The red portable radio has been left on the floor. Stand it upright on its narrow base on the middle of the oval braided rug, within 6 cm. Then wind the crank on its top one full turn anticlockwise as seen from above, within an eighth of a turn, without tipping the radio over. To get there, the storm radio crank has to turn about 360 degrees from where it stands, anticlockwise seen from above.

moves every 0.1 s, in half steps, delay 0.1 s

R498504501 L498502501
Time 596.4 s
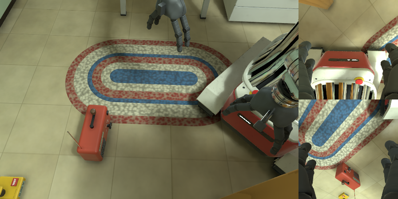C558 R518623395500600500569500427126t518426647i518574647m482574647r482426647e535521462 L571624310500600500432500573126t518574647i518426647m482426647r482574647e652568317

R491504494500498500500t500504500i500496500m500496500r500504500
R478504481498496501500t500507500i500495500m500495500r500505500
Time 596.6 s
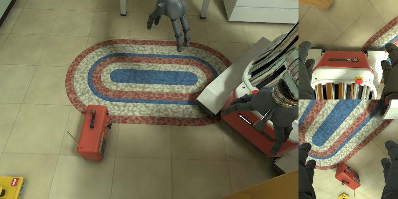C558 R518623395500600500569500427126t518426647i518574647m482574647r482426647e535521462 L571624310500600500431500573126t518574647i518426647m482426647r482574647e652568317

R462504468498490504500t500505500 L499504498
R450504456497486507500t500503500i500496500m500496500r500504500
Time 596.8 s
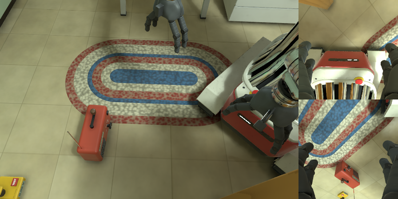C558 R515623392499600499570500429122t518432647i518569647m482569647r482431647e535522461 L571624310500600500432500573126t518574647i518426647m482426647r482574647e652568317

R438506445496482508500t500502500i500496500m500496500r500504500
R428506437494478509500t500503500i500496500m500496500r500504500
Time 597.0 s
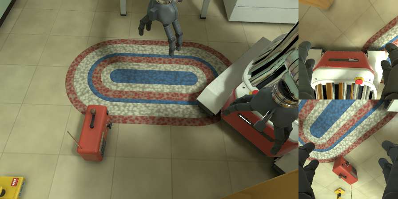C558 R509623387496600498574502433118t518433647i518567647m482567647r482433647e534525458 L571624310500600500432500573126t518574647i518426647m482426647r482574647e652568317

R422504432495476511500t500503500
R420504430495476511500t500507502i500488502m500488502r500512502
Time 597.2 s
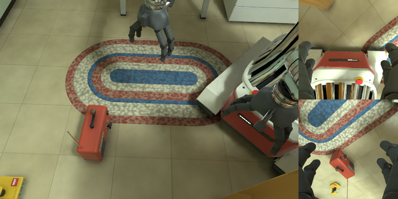C558 R501623380493600495580503440114t518435647i518564647m482564647r482436647e533529453 L571624310500600500432500573126t518574647i518426647m482426647r482574647e652568317

R420506430493476512500t500499500i500500499m500500499r500500499
R419506431493476512500t500501500i500496500m500496500r500503500
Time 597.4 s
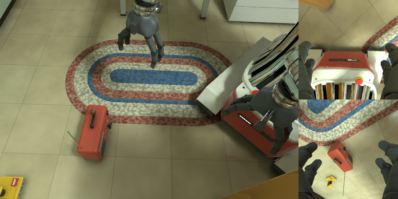C558 R492623372490599493585505447105t518438648i518559648m482559648r482441648e531533446 L571624310500600500432500573126t518574647i518426647m482426647r482574647e652568317

R419504431493476512500t500498499i500505499m500505499r500495499
R418504430493476512500
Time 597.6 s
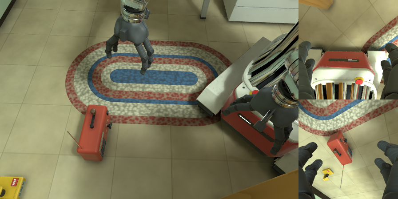C558 R483624364487599489589507455107t518437647i518560647m482560647r482440647e528536440 L571624310500600500432500573126t518574647i518426647m482426647r482574647e652568317

R420506430494476513500t500499499
R419506429494474513500
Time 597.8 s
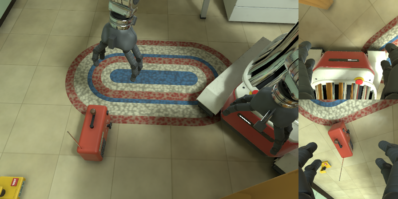C558 R475624357484598486593510463110t518437647i518563647m482563647r482437647e526538432 L571624310500600500432500573126t518574647i518426647m482426647r482574647e652568317

R423506434495476511500
R420504433493478512500
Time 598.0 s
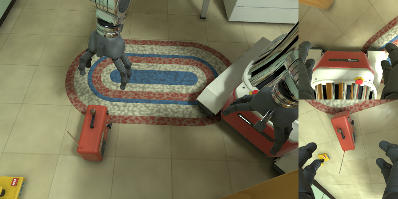C558 R466624349481597482595513472111t518436646i518563647m482563647r482437647e524540424 L571624310500600500432500573126t518574647i518426647m482426647r482574647e652568317

R430506441495480511500
R440504449497482509500
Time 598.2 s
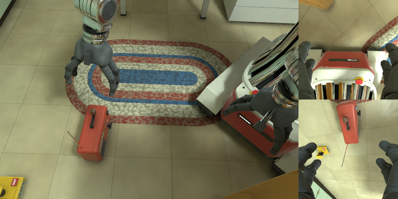C558 R458624342479595478597516480111t518436646i518563647m482563647r482437647e521540414 L571624310500600500432500573126t518574647i518426647m482426647r482574647e652568317

R456504462497488507500
R468504473498492504500
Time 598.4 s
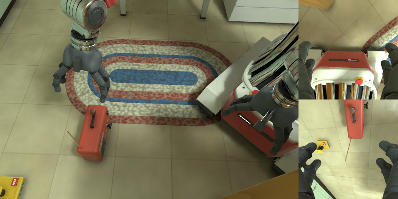C558 R452624336478595476597519486111t518436646i518563647m482563647r482437647e520539406 L571624310500600500432500573126t518574647i518426647m482426647r482574647e652568317

R480506484
hold
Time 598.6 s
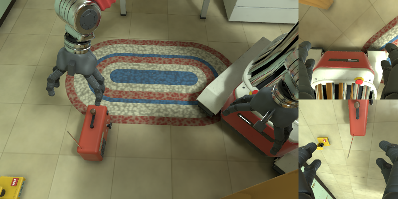C558 R449624334478594475597519488111t518436646i518563647m482563647r482437647e519538400 L571624310500600500432500573126t518574647i518426647m482426647r482574647e652568317

hold
hold
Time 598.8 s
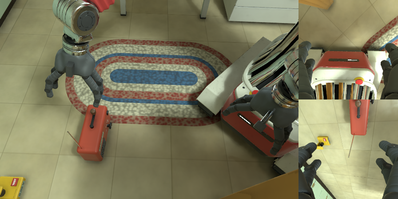C558 R449624334478594475597520488111t518436646i518563647m482563647r482437647e519538398 L571624310500600500432500573126t518574647i518426647m482426647r482574647e652568317

hold
hold
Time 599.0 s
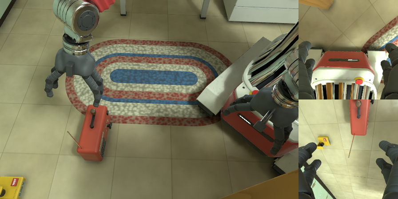C558 R449624334478594475597520488111t518436646i518563647m482563647r482437647e519538399 L571624310500600500432500573126t518574647i518426647m482426647r482574647e652568317

R496508501
hold
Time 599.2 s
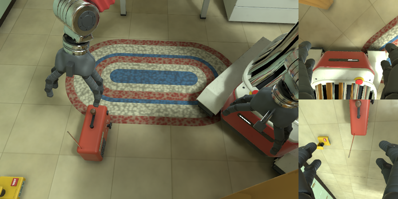C558 R449624334478594475597520488111t518436646i518563647m482563647r482437647e519538399 L571624310500600500432500573126t518574647i518426647m482426647r482574647e652568317

hold
R498504501
